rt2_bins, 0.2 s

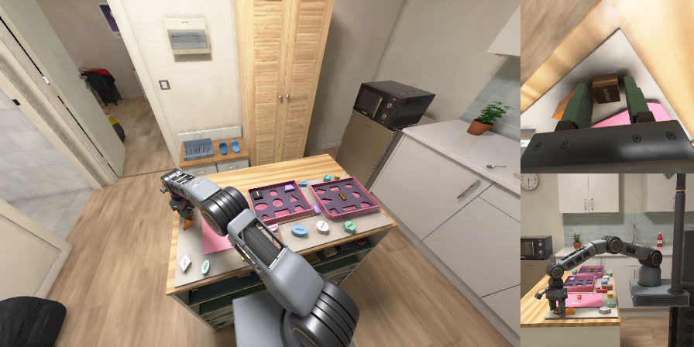R 568 352 931, -1 -1 -100, 89 -46 0, 44. Base. Camera 22 147 1581, 73 -18 -66, -24 -97 0

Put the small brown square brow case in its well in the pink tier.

0 128 128 124 128 128 128 136 128 128 128
